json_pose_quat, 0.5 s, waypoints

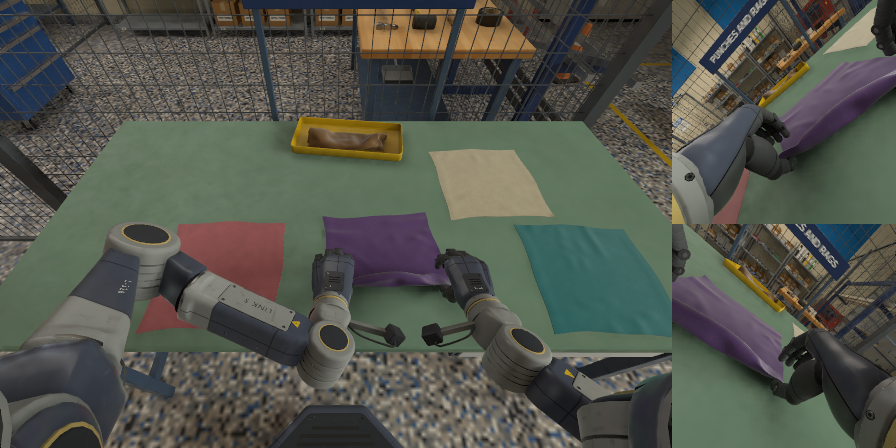R 409 -229 878, 45 0 -89, 89 4 45, 32, tips 15 23 124, 21 70 125, 4 70 125, -12 70 122, -27 72 110. L 409 -12 880, 44 0 -90, -89 10 -44, 32, tips 15 -24 124, 21 -70 125, 4 -70 125, -12 -71 122, -28 -72 109. Base. Head 0 52. Camera 107 -1 1452, 61 0 -79, 0 -100 0
{"right": {"position": [0.409, -0.229, 0.878], "rotation": [0.168, 0.673, 0.701, 0.162], "gripper": 0.032, "thumb": [0.015, 0.023, 0.124], "index": [0.021, 0.070, 0.125], "middle": [0.004, 0.070, 0.125], "ring": [-0.012, 0.070, 0.122], "little": [-0.027, 0.072, 0.110]}, "left": {"position": [0.409, -0.012, 0.880], "rotation": [0.167, -0.654, 0.722, -0.151], "gripper": 0.032, "thumb": [0.015, -0.024, 0.124], "index": [0.021, -0.070, 0.125], "middle": [0.004, -0.070, 0.125], "ring": [-0.012, -0.071, 0.122], "little": [-0.028, -0.072, 0.109]}, "base": [0.000, 0.000, 0.000], "head": [-0.001, 0.909]}

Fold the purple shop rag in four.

{"right": {"position": [0.410, -0.234, 0.915], "rotation": [0.122, 0.663, 0.730, 0.110], "gripper": 0.058, "thumb": [0.015, 0.010, 0.124], "index": [0.021, 0.082, 0.125], "middle": [0.004, 0.083, 0.125], "ring": [-0.012, 0.083, 0.122], "little": [-0.027, 0.085, 0.109]}, "left": {"position": [0.411, -0.009, 0.917], "rotation": [0.125, -0.661, 0.731, -0.113], "gripper": 0.057, "thumb": [0.015, -0.011, 0.124], "index": [0.021, -0.083, 0.125], "middle": [0.004, -0.083, 0.125], "ring": [-0.012, -0.083, 0.122], "little": [-0.027, -0.083, 0.109]}}
